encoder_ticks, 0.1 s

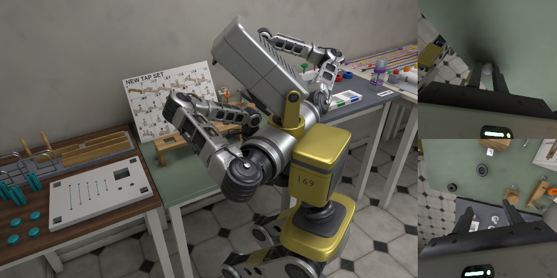R joints 151 79 -125 112 -70 110 123, 330 -380 991, 0 0 -100, 100 -1 0, 65. L joints 109 -13 -107 111 101 -64 -45, 219 -101 794, 0 0 -100, 30 -95 0, 24. Torso joints 284. Base. Camera -253 674 1535, 54 -62 -56, -78 -61 -8
3768,2947,629,3323,1248,3297,3452,65,3286,1906,828,3308,3194,1319,1541,24,284,0,0,2048

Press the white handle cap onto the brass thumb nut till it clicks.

3768,2947,629,3323,1248,3298,3452,65,3286,1906,828,3308,3194,1319,1541,13,284,0,0,2048
